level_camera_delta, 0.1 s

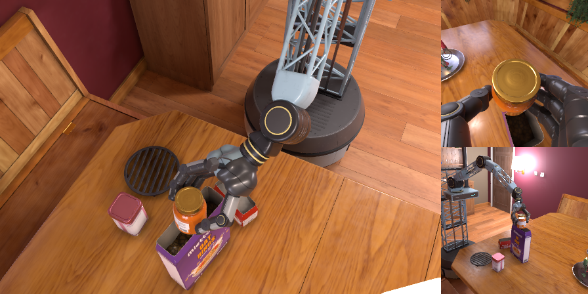R -91 847 362, -70 60 -38, -48 1 88, 67, tips 0 -47 176, 30 39 178, 0 43 178, -30 37 178. Camera 1962, -3 85 52, 100 4 0

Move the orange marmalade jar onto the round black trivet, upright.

R500501500500500500481t500537490i500481496m500480497r500482496
